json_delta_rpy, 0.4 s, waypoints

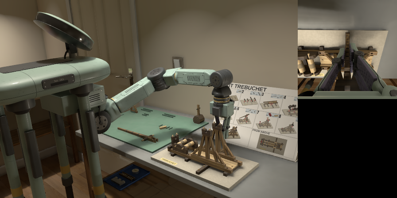R 536 -471 937, 0 0 -100, 0 -100 0, 9. Base. Camera -460 -1110 1454, 65 71 -28, 71 -69 -8

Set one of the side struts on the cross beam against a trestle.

{"arm": {"position": {"x": 0.1, "y": 0.7, "z": -5.1}, "rotation": {"roll": 0.5, "pitch": -0.1, "yaw": 0.0}, "grip": 0.00}}
